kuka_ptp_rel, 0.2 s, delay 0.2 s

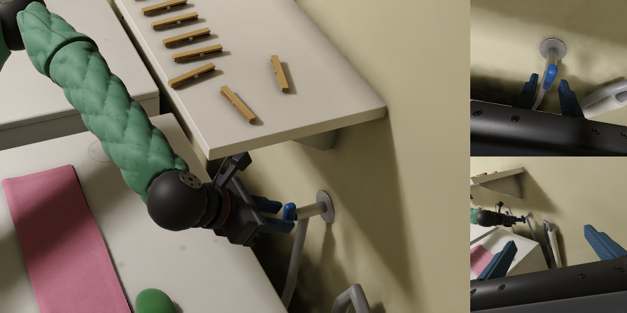R joints 119 25 -117 87 30 31 -100, 873 145 1186, 10 98 -15, 99 -10 2, 110. L joints -25 101 26 121 -141 79 89, 716 645 1027, 61 61 -50, 71 -71 0, 34. Torso joints 524. Camera 886 -188 1942, -21 70 -68, 93 36 7

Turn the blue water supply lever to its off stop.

L: PTP_REL {A1 0.09, A2 -0.09, A3 -0.03, A4 -0.10, A5 0.11, A6 -0.01, A7 -0.20}
L: GRIP(31.1)
